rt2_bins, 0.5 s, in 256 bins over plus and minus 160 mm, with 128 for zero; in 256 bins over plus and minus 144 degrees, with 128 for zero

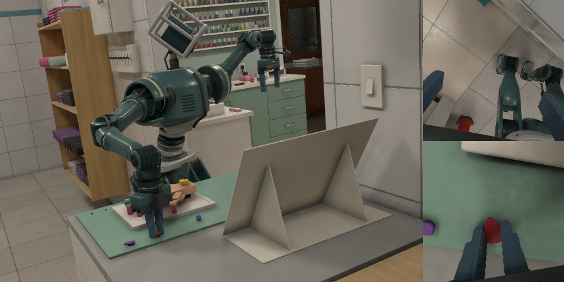R 434 -632 22, 0 0 -100, 6 100 0, 17. L 307 281 278, 0 0 -100, 0 -100 0, 110. Base. Camera 1290 -1471 529, -59 78 -22, 81 58 -11

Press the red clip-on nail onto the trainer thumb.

0 123 145 163 128 128 145 255 128 128 128 128 128 128 0 128 128 128
